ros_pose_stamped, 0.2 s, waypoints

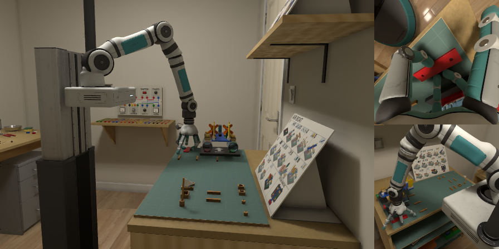R 429 330 871, 0 0 -100, 100 -9 0, 29, tips 0 -23 132, 107 -35 134, 12 19 132, -12 19 132, -107 -34 135. Base. Camera 600 -1149 1245, -12 98 -15, 99 12 1
pose: {position: {x: 0.4290, y: 0.3296, z: 0.8710}, orientation: {x: -0.738, y: -0.675, z: 0.001, w: 0.002}}
gripper: {position: 0.0292}
thumb: {thumb_x: 0.0000, thumb_y: -0.0232, thumb_z: 0.1321}
index: {index_x: 0.1071, index_y: -0.0350, index_z: 0.1340}
middle: {middle_x: 0.0119, middle_y: 0.0187, middle_z: 0.1325}
ring: {ring_x: -0.0121, ring_y: 0.0189, ring_z: 0.1323}
little: {little_x: -0.1065, little_y: -0.0344, little_z: 0.1346}
base: {forward: 0.0000, left: 0.0000, turn_left: 0.000}

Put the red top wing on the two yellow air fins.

pose: {position: {x: 0.4292, y: 0.3294, z: 0.8798}, orientation: {x: -0.735, y: -0.679, z: 0.002, w: -0.002}}
gripper: {position: 0.0128}
thumb: {thumb_x: 0.0000, thumb_y: -0.0161, thumb_z: 0.1273}
index: {index_x: 0.1011, index_y: -0.0329, index_z: 0.1390}
middle: {middle_x: 0.0089, middle_y: 0.0107, middle_z: 0.1275}
ring: {ring_x: -0.0090, ring_y: 0.0122, ring_z: 0.1279}
little: {little_x: -0.1005, little_y: -0.0324, little_z: 0.1396}
base: {forward: 0.0002, left: 0.0004, turn_left: 0.001}
